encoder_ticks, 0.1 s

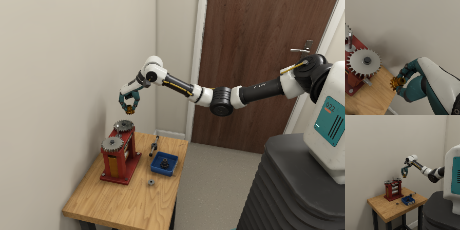R joints 43 31 72 25 -78 0, 605 -483 210, 1 0 -100, 99 -17 1, 13, tips 14 32 124, 24 63 126, 5 58 124, -10 43 56, -22 42 51. Torso joints 344. Base. Camera 580 413 789, -15 -81 -57, -99 16 4
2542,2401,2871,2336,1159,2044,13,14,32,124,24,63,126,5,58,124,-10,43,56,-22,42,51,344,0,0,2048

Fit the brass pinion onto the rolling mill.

2591,2355,2906,2280,1077,2076,0,17,49,118,22,51,122,5,53,121,-10,43,56,-22,42,51,344,0,0,2048
